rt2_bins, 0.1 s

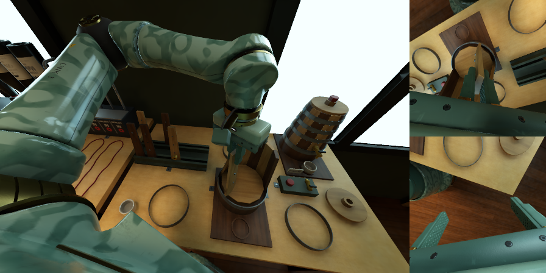R 373 -358 289, 1 0 -100, 81 -59 1, 110. L 365 73 310, -4 -8 -100, 29 95 -9, 10. Base. Head 29 45. Camera 144 39 596, 62 34 -71, 49 -87 0

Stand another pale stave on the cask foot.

0 128 128 128 128 128 128 0 136 110 127 127 127 135 255 128 128 128 128 128
